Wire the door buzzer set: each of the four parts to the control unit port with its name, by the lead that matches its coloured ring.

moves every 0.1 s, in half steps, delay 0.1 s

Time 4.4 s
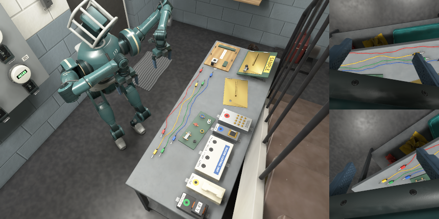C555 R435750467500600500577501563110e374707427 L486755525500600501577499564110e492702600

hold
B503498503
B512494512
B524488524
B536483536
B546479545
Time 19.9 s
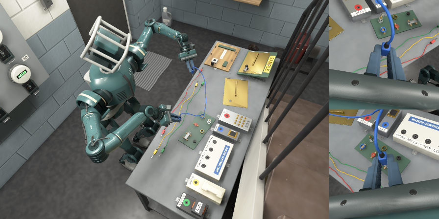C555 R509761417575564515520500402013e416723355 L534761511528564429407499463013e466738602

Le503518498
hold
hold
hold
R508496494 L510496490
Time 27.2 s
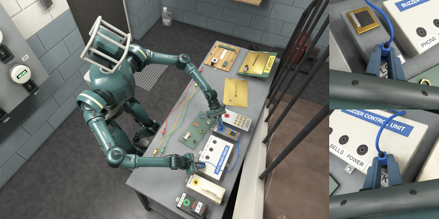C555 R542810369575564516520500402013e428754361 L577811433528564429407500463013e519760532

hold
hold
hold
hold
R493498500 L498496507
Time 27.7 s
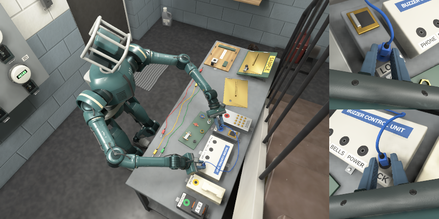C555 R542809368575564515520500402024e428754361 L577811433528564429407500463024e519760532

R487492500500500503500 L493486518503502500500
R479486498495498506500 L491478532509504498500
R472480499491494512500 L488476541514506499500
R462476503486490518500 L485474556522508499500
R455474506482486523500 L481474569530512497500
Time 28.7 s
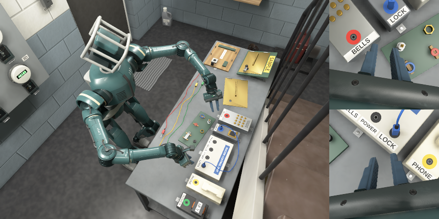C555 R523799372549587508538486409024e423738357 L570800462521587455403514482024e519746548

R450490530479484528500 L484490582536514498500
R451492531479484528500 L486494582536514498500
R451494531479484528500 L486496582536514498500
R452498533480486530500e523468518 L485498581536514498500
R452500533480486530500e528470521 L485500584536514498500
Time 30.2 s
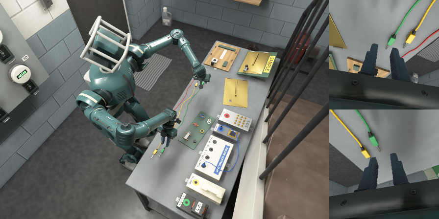C555 R486804400481588457583491444024e446723375 L558803528524588541407509537024e510737569

R486534515481486524500 L493536538532512499500e507510490
R493528508486488521500 L496532521524510499500e513514480
R498518504491494514500 L499524508516506498500
R500508500496498505500 L500510503
hold
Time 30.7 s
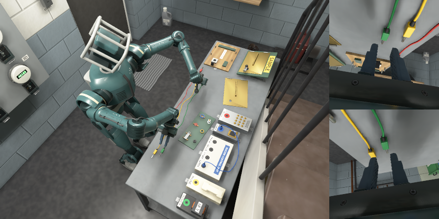C555 R483811402470577443588500453024e456730387 L556811535530576557411501546024e511739567

R500500500 L500498500500500500500
L500500500
R499502496 L505504506
R495508484 L509510516
R493522478500502500500 L513524520
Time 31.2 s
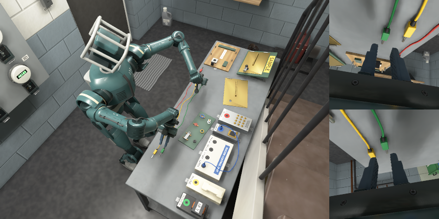C555 R483811401470577444588500453024e456730387 L557812536530576557411501546024e511740566

R494540479 L512540519500502503500
R498544487500502500500 L508546514
R500538493500502500500 L505540506
R500524497 L501526502
R500512500
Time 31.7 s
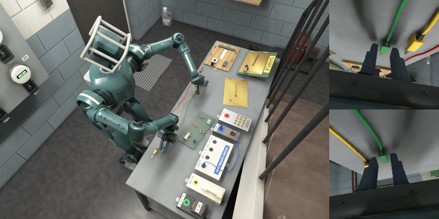C555 R482821397469577444587500451024e455736385 L559821540530577557412499547024e511743566

L500502500
R500500500500500500476 L500500500500500500476
hold
hold
hold
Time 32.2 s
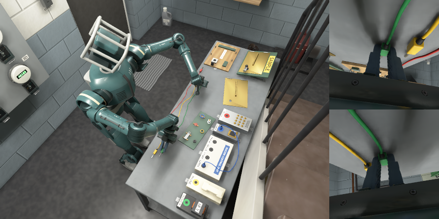C555 R482822397469577444587500451013e456737386 L559822540530577557412499547014e511743566

hold
hold
R500488500504504495500 L500484500493498500500
R500476500507506490500 L500466497487494500500
R499464498511508484500 L500444493481492502500
R499454496512510483500 L498430487478490501500
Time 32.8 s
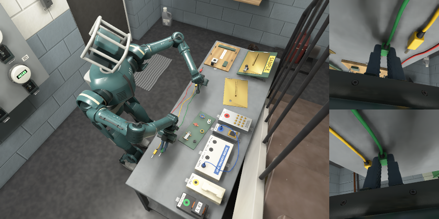C555 R482819397471579447586498449013e454734383 L559819540529579554411502545013e510742568

R502442493513510480500 L497416475477490502500
R503434490514510479500 L494408462477490502500
R505432486516510481500e447448459 L493410448477490502500
R504432482516510481500e445452463 L491416437477488502500
R506434478514510482500e441464461 L491426427476488501500
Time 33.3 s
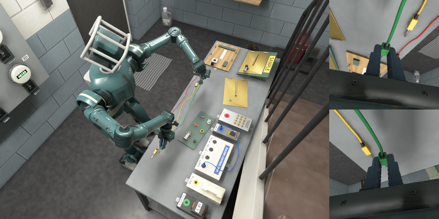C555 R483804395482590460580490441013e442723372 L558796531523590537407509535013e506736573

R507434475513510480500 L489432418474490502500
R509436471513512480500 L486440414475490503500e518470467
R511438467516510481500 L486444411477490502500
R513442463516510481500 L488452407476490501500
R512446459513510480500 L486458404474490502500
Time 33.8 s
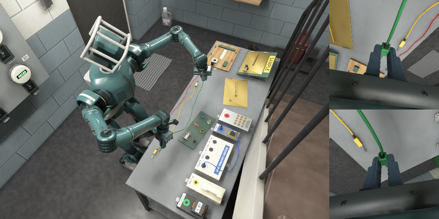C555 R485786389496597474572485432013e426715363 L555778509519597518404515523013e511729566

R514448455513510480500 L484464402474490502500
R516450451514510479500 L486468401474490502500
R516454448514510479500 L486472398474490502500
R518460444514510479500 L485476396474490502500
R520466443516510481500 L484480398476490501500
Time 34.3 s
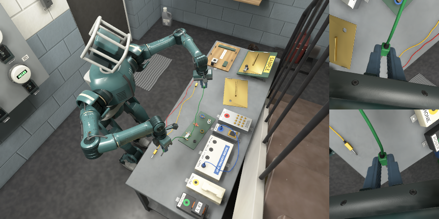C555 R488772376513598487561482423013e412715356 L551769482517598496402517510013e516726553

R519470441516512481500 L484484398477490502500e512490449
R519476438513512480500 L484488395474490502500
R519480436513510480500 L484492395474490502500
R521488434514510479500 L484496395474490502500
R523494433514510479500 L486498394474490502500
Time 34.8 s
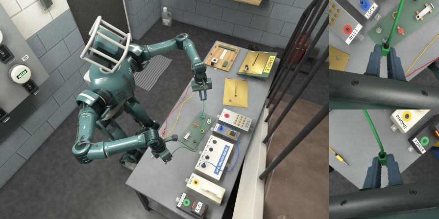C555 R493765360530595499550483415013e403719353 L547765453517595476401517496013e520725538

R523500433514510479500 L484502395474490502500
R521506434514510479500e491518494 L484506395474490502500
R521516434514510479500e494520495 L484512395474490502500
R521522437514510479500 L482516396474490502500
R520532443514510479500 L484522398474488502500
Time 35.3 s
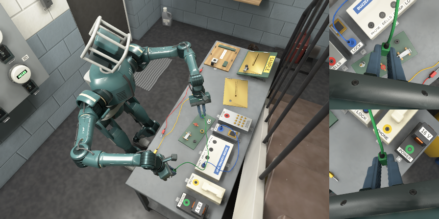C555 R499765342548587508539487409013e400725351 L544766424519588456402512483013e521728522

R518542447514512479500 L485528399476488501500
R514552455514512479500 L486540404476490501500e490528440
R513556463514510479500 L486552408473490500500
R509556476514510479500 L489558428473490500500
R506550485514510479500 L492560449474490502500
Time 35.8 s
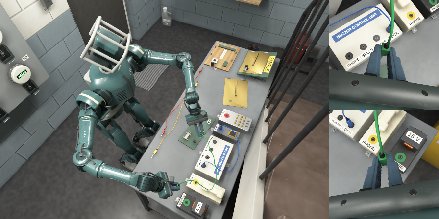C555 R504777329565575514528494404013e399735349 L540775397523576439405506471013e519736505

R500540493512510483500 L496556471478492501500
R500530497509508488500 L498544487484494502500
R500516500505504494500 L500524497490496500500
hold
hold
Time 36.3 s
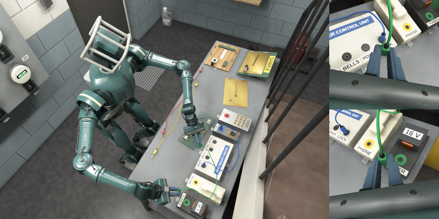C555 R504787326575564515520500402013e396743349 L539788390528564429407499463013e518747503

hold
L500500500
hold
hold
hold
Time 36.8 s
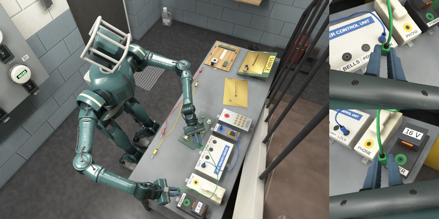C555 R504787326575564515520500402013e396743349 L539788390528564428407500463013e518747503

hold
hold
hold
hold
R518510487 L523508491
R534520475502498499500 L547518483
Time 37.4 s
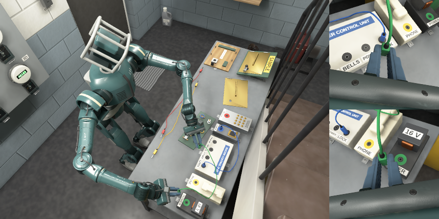C555 R504787326575564515520500402013e396743349 L539788390528564429407500463013e518747503

R543534471 L557532480
R539544471 L553540481
R527548480 L538544487
R514550489 L520546493
R505546496 L508544497
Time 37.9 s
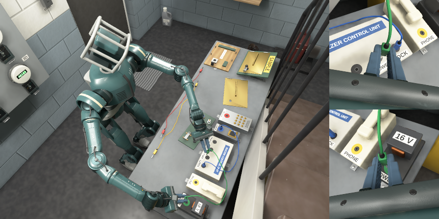C555 R513796320575564517521500402013e411749352 L551797385527564429407499464013e514752496

R500538497 L502536499
R500522500 L500522500
hold
hold
L501500502502500499500
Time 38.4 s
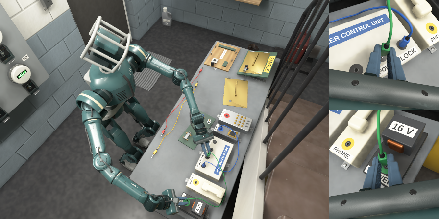C555 R514804319575564516521500402013e414754354 L552805385528564428407500464013e513756494

R500504500 L501502502
R500516500 L501514502
R500530500 L501530502
R498542501498500504500 L501538502503498500500
R498546501499500506500 L501542502506498501500
R498554501 L500546503507500502500
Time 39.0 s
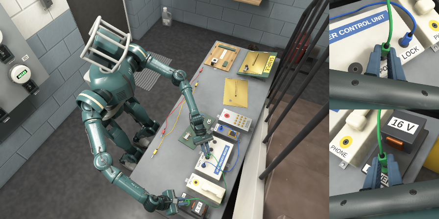C555 R514807319576563516521500402013e415756355 L552808385528564428407500463013e512758493

R498562501500500510500 L501552504508500504500
R498544501 L501536504
hold
hold
R498532501 L501526504
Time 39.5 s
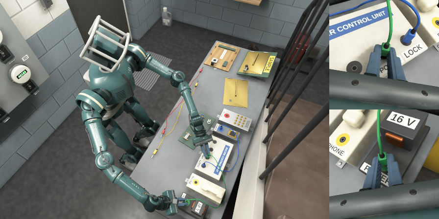C555 R514809319576563515520499402013e416758356 L552811385528563428407500463013e510760492

R498520501500498507500 L500516503507500502500
R498508501501498504500 L500506503504500502500
R500498500 L500498503
R500496500 L500496503
L500496503501500502500
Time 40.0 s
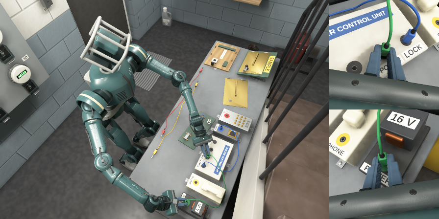C555 R514809319576563516521500402013e415757355 L552811385528564428407500463013e511760493

hold
hold
R498496501 L498498501500500500500
hold
hold
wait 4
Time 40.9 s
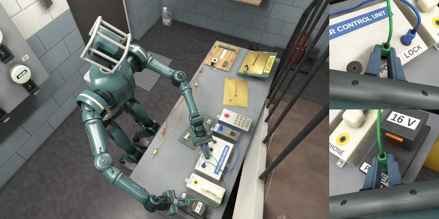C555 R514809319575564516521500402013e415756355 L552811385528564429407500463013e511759493

hold
R498496501500500500511 L500498500500500500511
hold
hold
hold
R497502500 L498500504
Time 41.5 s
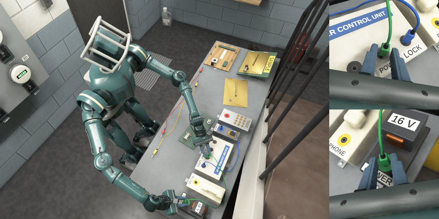C555 R514808319575564516521500402024e415756355 L552810385528564429407500463024e511759493

R490494500 L496490518503500500500
R480484500498498504500 L492478533504502499500
R470474507492494509500 L489472553512504499500
R462470516488492514500 L488474574520506500500
R453470530486490521500 L488474594527510500500
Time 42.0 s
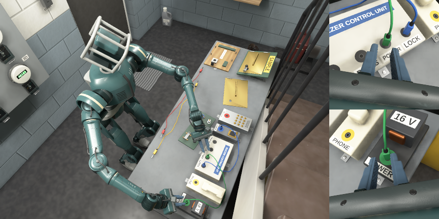C555 R509805320572568515523497403024e410753353 L550806393527568432406503465024e515756500

R449472545482486526500 L488474608532512499500
R452476556479484528500 L491478616534514499500
R455482561479484528500 L491484616537514500500
R458486564479486528500 L494488616537514500500
R462490566480486530500 L494490616536514501500
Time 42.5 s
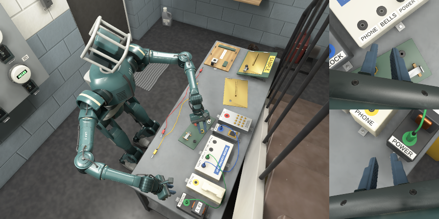C555 R496799334552585509537487408024e398740349 L547799423521586453403512478024e521745520

R464492569480486530500e503486500 L495494618536514501500e501464559
R467494569479484528500e510470503 L495496618537512500500
R467498569480484527500 L497496620537512500500
R469498573480486527500 L497498620537514500500
R470504574480486530500 L498500618537514500500
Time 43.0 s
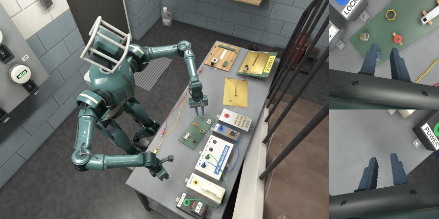C555 R487797352527596496553482417024e398732350 L545797454517597480401516494024e521736537

R474504572480486530500 L498502618537512500500
R474506572479486528500 L500504617536512501500
R474508572479486528500 L500506617536514501500
R472510573481486529500 L500508617537514500500
R475512573481486529500e574480530 L500510617537512500500e483490545
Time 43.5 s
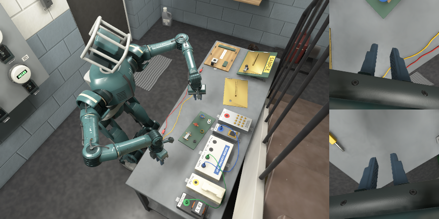C555 R479798372502598479568483429024e410727353 L544798486516598510402515512024e518733551

R476516572480484527500 L499512616537512500500
R476518572479484528500 L500516614537512500500
R478524574480486530500 L500520614534512499500
R480530570481486529500 L500524610534512499500
R483534558480486527500 L500530597534514499500
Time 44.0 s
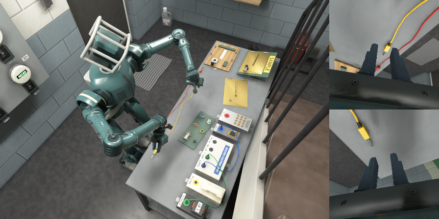C555 R473803391481589459581490442024e432725363 L544802517519590540404509527024e513733563

R486536545480486527500 L500534577534512499500
R493534528484488522500 L499536553530510500500
R498528514488492517500 L500534530522508499500
R498516504 L501520512512504499500
R500504503500498503500
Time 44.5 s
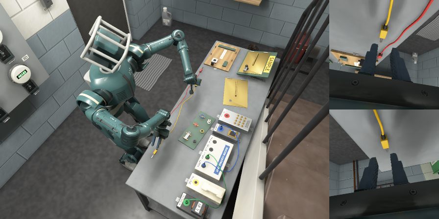C555 R471811400469577444587499451024e450732378 L543811533524577559407500538024e511737566

R500500500
R500500500500500500500
R500502497 L501502502
R500506490 L506506508
R498516481500502500500 L512516513
